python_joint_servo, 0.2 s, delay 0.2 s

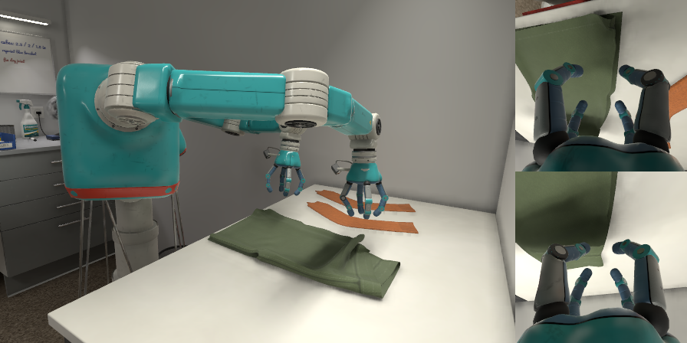R joints 84 42 -86 65 90 -82 62, 577 -262 908, 0 -14 -99, 93 -36 5, 46, tips 0 -30 123, 30 0 123, 0 30 123, -30 0 123. L joints 75 15 -63 73 82 -92 -32, 449 -14 904, -15 -10 -98, 18 98 -13, 69, tips 0 41 123, 41 0 123, 0 -41 123, -41 0 123. Torso joints 453. Base. Camera 105 -941 1177, 26 94 -21, 96 -26 2
right.servo_j([1.462, 0.732, -1.506, 1.141, 1.578, -1.428, 1.077])
right.gripper.move(0.046)
right.move_thumb(0.000, -0.030, 0.123)
right.move_index(0.030, 0.000, 0.123)
right.move_middle(0.000, 0.030, 0.123)
right.move_ring(-0.030, 0.000, 0.123)
left.servo_j([1.306, 0.268, -1.094, 1.273, 1.423, -1.606, -0.565])
left.gripper.move(0.069)
left.move_thumb(0.000, 0.041, 0.123)
left.move_index(0.041, 0.000, 0.123)
left.move_middle(0.000, -0.041, 0.123)
left.move_ring(-0.041, 0.000, 0.123)
torso.move(0.453)
base.move(0.000, 0.000, 0.000)

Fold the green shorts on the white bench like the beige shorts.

right.servo_j([1.459, 0.723, -1.509, 1.142, 1.553, -1.417, 1.214])
left.move_middle(0.000, -0.040, 0.124)
left.move_ring(-0.042, 0.000, 0.123)
